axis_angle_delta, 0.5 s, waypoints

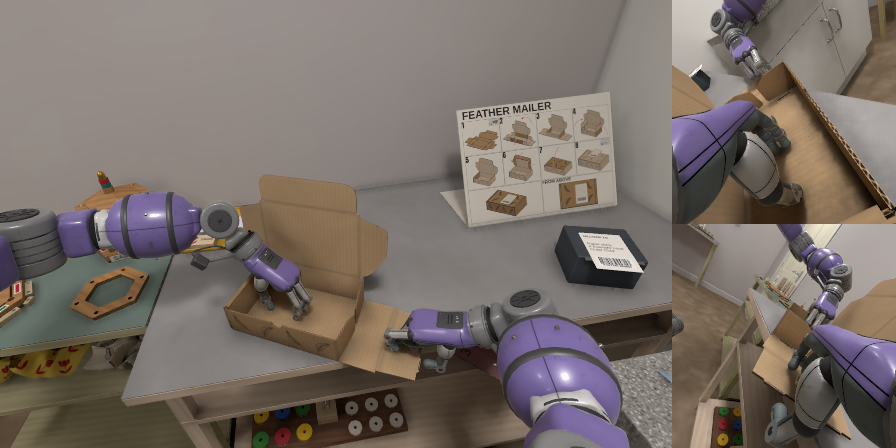R 527 -241 -6, -3 39 -92, -7 92 39, 30, tips 16 16 107, 16 78 108, 6 43 74, -10 40 66. L 543 19 17, 0 0 -100, -4 100 0, 47, tips 15 -16 124, 24 -78 125, 6 -78 125, -10 -40 67. Base. Camera 146 -297 558, 75 34 -57, 37 -93 -7

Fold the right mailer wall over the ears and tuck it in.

right position: 0.2 1.8 0.0; rotation: -0.66 0.75 -0.08 0.1; thumb: 0.0 0.1 0.0; index: 0.0 0.0 0.0; middle: 0.0 0.1 0.0; ring: 0.0 0.0 0.0
left position: 0.1 0.4 -1.2; rotation: 0.98 0.20 0.07 1.7; gripper: 4.7; thumb: 0.0 0.0 0.0; index: -0.1 0.2 0.0; middle: 0.0 0.0 0.1; ring: 0.0 0.0 0.0
